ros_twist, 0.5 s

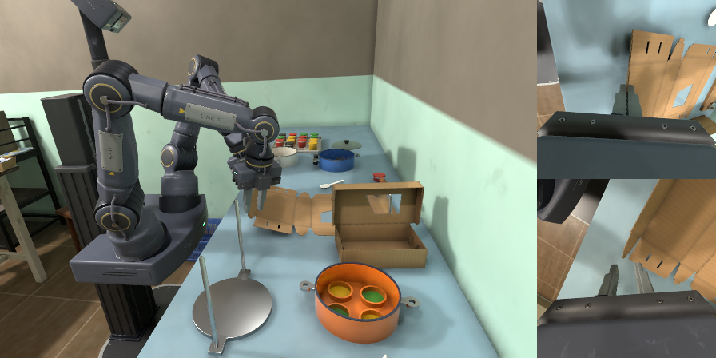R 421 -184 94, -20 12 -97, 82 56 -10, 26. L 404 12 63, 35 -1 -94, 94 -1 35, 1. Base. Camera 575 -884 457, -14 92 -38, 99 13 -6

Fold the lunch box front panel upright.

right_twist: {linear: {x: -0.014, y: 0.028, z: -0.057}, angular: {x: 0.78, y: -0.54, z: 1.34}}
right_gripper: {position: 0.026}
left_twist: {linear: {x: -0.075, y: 0.035, z: -0.016}, angular: {x: 0.01, y: 0.55, z: 0.01}}
left_gripper: {position: 0.000}
cmd_vel: {linear: {x: 0.000, y: 0.000}, angular: {z: 0.000}}
